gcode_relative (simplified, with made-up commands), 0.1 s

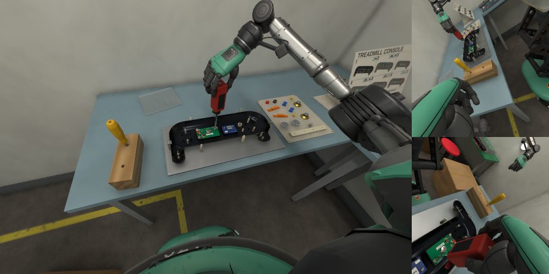R 529 -183 216, 17 8 -98, -33 95 2, 35, tips 23 22 124, 22 73 126, 4 72 126, -13 65 121, -28 68 109. L 342 460 222, -1 0 -100, -26 97 0, 16, tips 17 -25 107, 17 -68 108, 6 -43 74, -10 -41 66, -21 -39 59. Base. Head -15 47. Camera 117 -20 515, 59 -18 -79, -25 -97 2

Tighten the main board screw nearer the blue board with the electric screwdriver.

T1 G91 G1 X0.9 Y0.3 Z-0.8 A0.0 B0.0 C0.0 S20.2
T2 G91 G1 X0.0 Y0.0 Z0.0 A0.0 B0.0 C0.0 S15.3
